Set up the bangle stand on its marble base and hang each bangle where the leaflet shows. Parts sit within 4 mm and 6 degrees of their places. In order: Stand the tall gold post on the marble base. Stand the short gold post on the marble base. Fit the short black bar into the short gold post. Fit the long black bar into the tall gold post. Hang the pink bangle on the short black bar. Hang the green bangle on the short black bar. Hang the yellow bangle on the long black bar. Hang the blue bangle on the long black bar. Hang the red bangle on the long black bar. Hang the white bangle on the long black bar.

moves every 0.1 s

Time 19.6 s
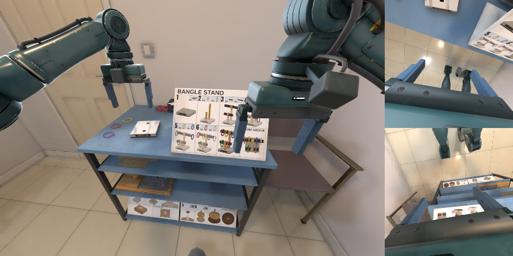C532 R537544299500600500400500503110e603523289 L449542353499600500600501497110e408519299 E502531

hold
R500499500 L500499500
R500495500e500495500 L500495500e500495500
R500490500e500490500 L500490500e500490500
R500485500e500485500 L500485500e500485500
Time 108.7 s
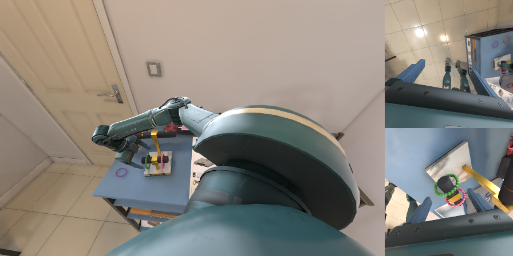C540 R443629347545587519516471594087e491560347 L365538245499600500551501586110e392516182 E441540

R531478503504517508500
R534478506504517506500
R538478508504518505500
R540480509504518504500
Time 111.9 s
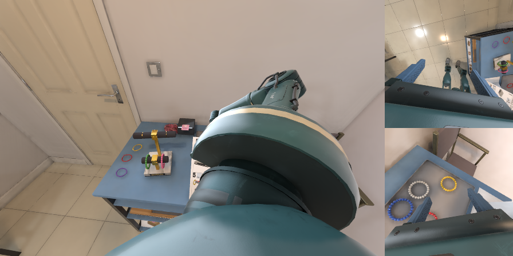C540 R569630384571570509547462420087e568538344 L365538245499600500551501586110e392516182 E441540

R524520503514513496500
R522520502514512496500
R521520502514512496500
R521520501514512497500
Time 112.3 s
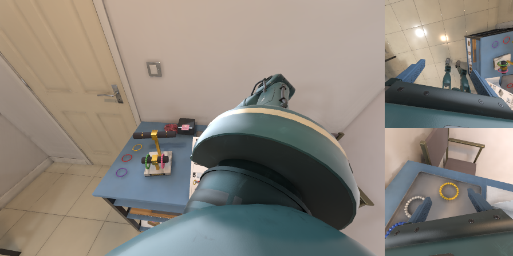C540 R580639385577563509527480406087e563543347 L365538245499600500551501586110e392516182 E441540

R520523501514511497500
R520525501513510497500
R517523501511508497500
R514518501507505498500
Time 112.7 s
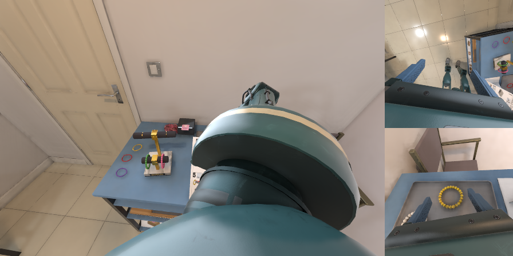C540 R589649385581558508512497401087e557550350 L365538245499600500551501586110e392516182 E441540

R508513500
R504507500
hold
hold
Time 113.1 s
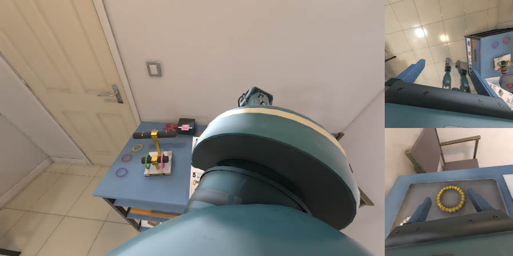C540 R591652385582557508510500401087e554553350 L365538245499600500551501586110e392516182 E441540

hold
hold
R506506501
R511512501500501501500
R510513500
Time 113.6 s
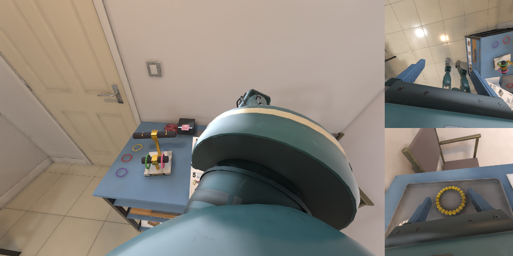C540 R594655386581558508510500400087e553555350 L365538245499600500551501586110e392516182 E441540

R506510500
hold
hold
hold
hold
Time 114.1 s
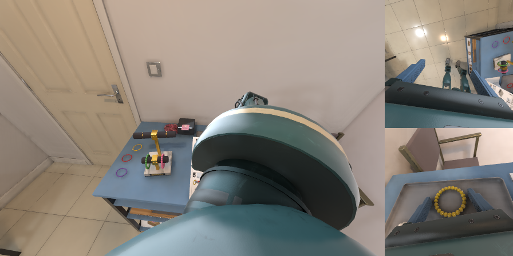C540 R595657386581558508510500400087e552557350 L365538245499600500551501586110e392516182 E441540

R500501500500500500480
hold
hold
hold
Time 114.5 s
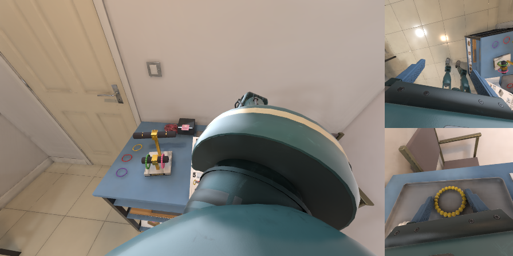C540 R595657386581557508510500400077e552558350 L365538245499600500551501586110e392516183 E441540

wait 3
R500500500
R499493501
R498480501
R490469503
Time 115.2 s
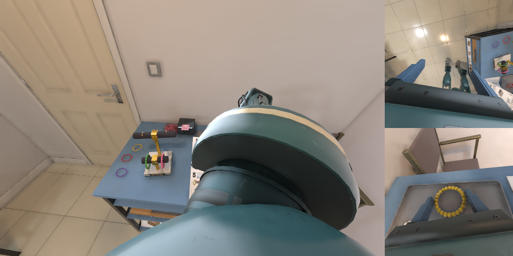C540 R594652386581558508510500400076e554554350 L365538245499600500551501586110e392516182 E441540

R474465505500501501500
R460467507499502505500
R453471507497503510500
R453476506496504514500
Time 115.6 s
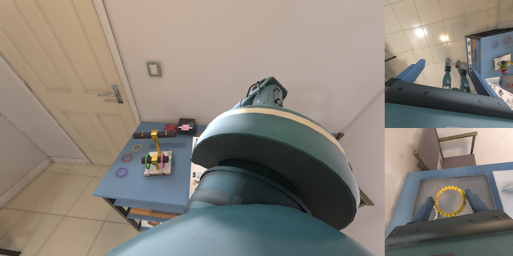C540 R577639389575566504507498400076e561545348 L365538245499600500551501586110e392516182 E441540

R454480505496504517500
R455482504496504518500
R454483503496504518500
R451482503496504518500
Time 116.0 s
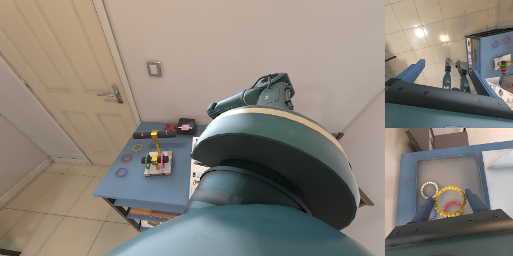C540 R557631390556583496502494400076e564541347 L365538245499600500551501586110e392516182 E441540

R447481504496504518500
R446481503496504518500
R445481503496504517500
R445481503496504516500
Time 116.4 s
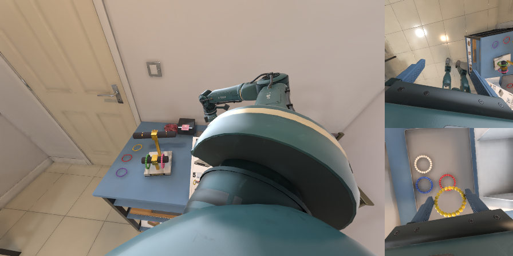C540 R534623392532594488498488401076e563541347 L365538245499600500551501586110e392516182 E441540

R444481502496504515500
R444482502497503515500
R444482501497503515500
R445483501498503514500
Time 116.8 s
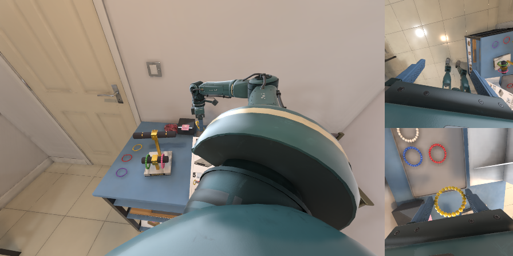C540 R511615392511598483497483402076e557543350 L365538245499600500551501586110e392516182 E441540

R444482501498503513500e480501509
R444483500498503513500e478500509
R443483499498503513500e477500509
R444485498498503513500e476501508
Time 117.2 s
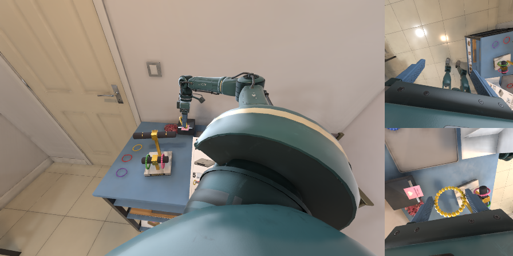C540 R487608392492598480496479402076e547543354 L365539245499600500551501586110e392516182 E441540

R443484499498503513500
R444485498498502512500
R443486496498502512500
R442487495498502512500
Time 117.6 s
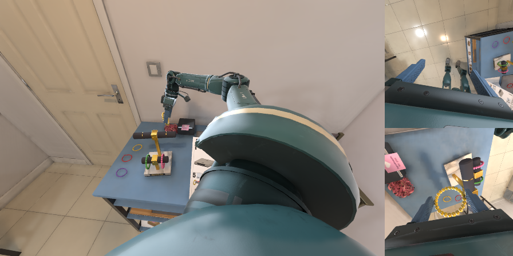C540 R463603391474594477496475403076e536544357 L365539245499600500551501586110e392516182 E441540

R443488494498502512500
R443489493498503512500
R443492491499503513500
R444495488499502513500
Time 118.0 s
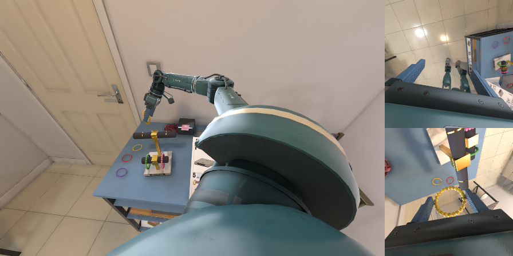C540 R441599389459588476498473404076e524546357 L365539245499600500551501586110e392516182 E441540

R445498485499502513500
R450506479499501512500
R460517472500500512500
R476527470501498509500
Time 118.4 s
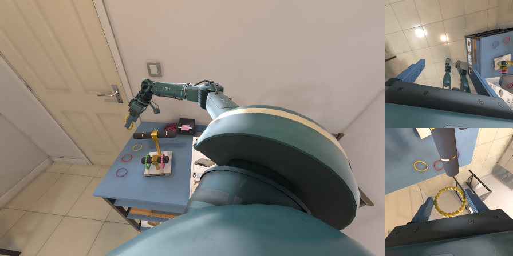C540 R420601380444579476501472404076e516551356 L365539245499600500551501586110e392516182 E441540

R496533472502497504500
R507532477502496501500
R508525486501497499500
R504515494
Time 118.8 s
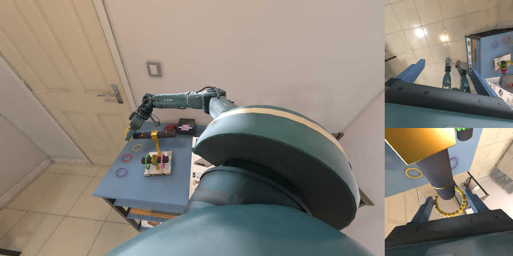C540 R420614370443578475507474404076e519556356 L365539245499600500551501586110e392516182 E441540

R501508497
R501503499
hold
hold
hold
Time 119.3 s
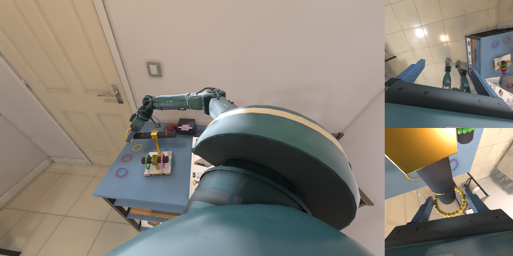C540 R421616370443578475507474404076e519556356 L365539245499600500551501586110e392516182 E441540

R510501501500501499500
R520502502500501498500
R527501502
R529500502
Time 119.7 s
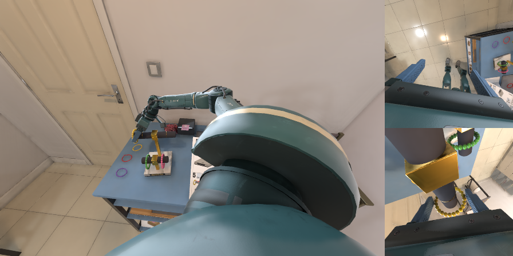C540 R429616370444579475505474404076e525555356 L365539245499600500551501586110e392516182 E441540

R530500502
R529501502
R524501502
R520502501
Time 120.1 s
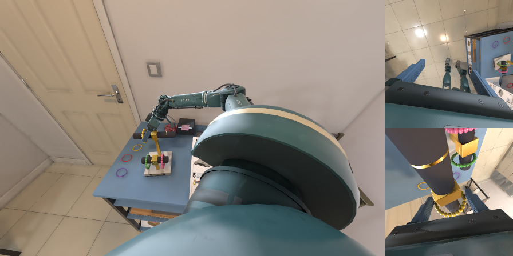C540 R440616371444579475505474404076e536553356 L365539245499600500551501586110e392516182 E441540

R513504501
R507506500
R503505500
hold
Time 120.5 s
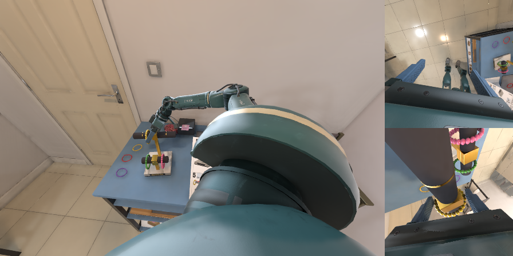C540 R443618371445579475505473404076e539553355 L365539245499600500551501586110e392516182 E441540

hold
hold
R500500500500500500511
hold
hold
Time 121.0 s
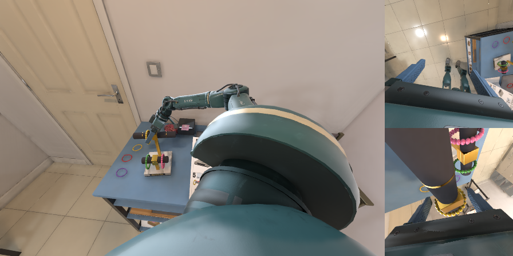C540 R443618371445579475505473404087e539553355 L365539245499600500551501586110e392516182 E441540

hold
hold
R500499501
R504494502
